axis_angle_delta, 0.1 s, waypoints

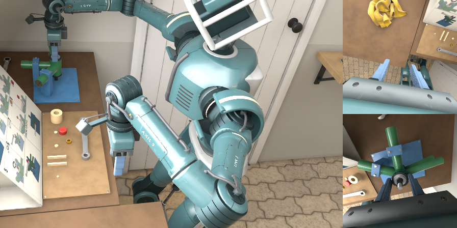R 486 -409 137, 0 0 -100, -4 -100 0, 44. L 355 280 294, 0 0 -100, 1 -100 0, 56. Base. Camera 496 950 1040, -27 -72 -64, -96 22 16

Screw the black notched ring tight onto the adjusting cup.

right position: -0.2 0.1 -0.2; rotation: 0.00 0.00 -1.00 30.0; gripper: 3.4
left position: -0.1 0.0 0.0; rotation: 0.16 0.42 -0.89 0.5
base: 0.1 0.1 0.0
